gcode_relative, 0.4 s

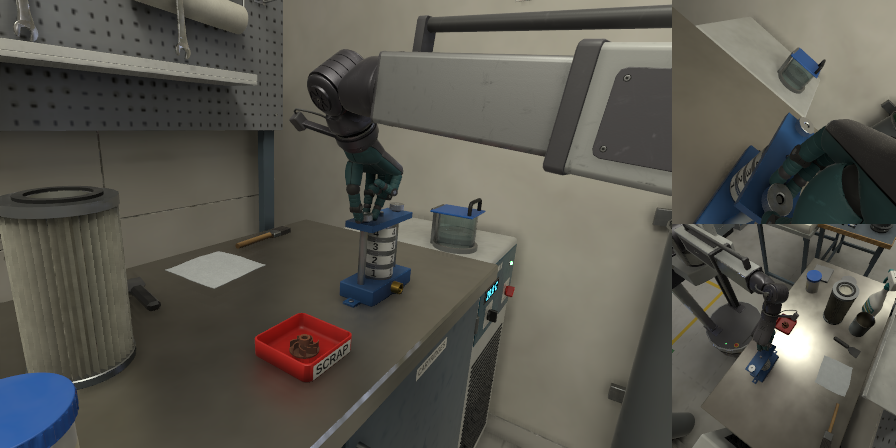R 727 -184 161, 0 2 -100, 9 -100 -2, 20, tips 15 31 122, 24 66 123, 6 65 123, -8 28 67, -17 30 57. Base. Camera 330 340 319, 64 -72 -26, -74 -67 4

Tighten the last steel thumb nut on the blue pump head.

G91 G1 X0.0 Y-0.2 Z0.8 A-0.6 B0.3 C-28.3 S6.3
M100 (thumb) -2.2 -14.5 5.0
M100 (index) 0.9 7.3 1.2
M100 (middle) 0.1 5.5 2.3
M100 (ring) 0.1 -0.3 1.1
M100 (little) -0.8 -0.1 -0.7
